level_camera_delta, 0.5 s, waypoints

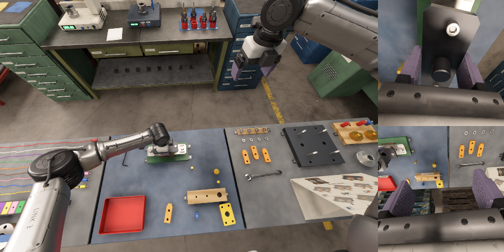R 198 313 358, 0 100 0, 98 0 19, 94. L -127 709 240, 0 100 0, -8 0 100, 56. Base. Camera 1690, 0 89 46, 100 0 0

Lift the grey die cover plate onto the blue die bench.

R500500500 L483484416500501500490 B500500500
